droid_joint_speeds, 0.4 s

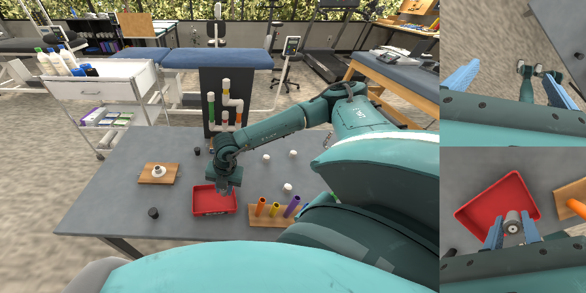R joints 80 60 -107 125 -109 72 -63, 336 -228 81, -1 0 -100, -75 -67 0, 30. L joints -29 128 29 105 120 -77 30, 426 336 320, 0 0 -100, 0 -100 0, 110. Torso joints 369. Base. Head -34 44. Camera 97 -47 581, 59 -41 -69, -57 -82 0

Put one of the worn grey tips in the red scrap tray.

[-0.04, -0.10, -0.11, -0.11, -0.08, -0.12, 0.03, 0.74, 0.00, 0.00, 0.00, 0.00, 0.00, -0.01, 0.00, 0.00, -0.003, 0.000, 0.000, 0.000, 0.00, 0.00]
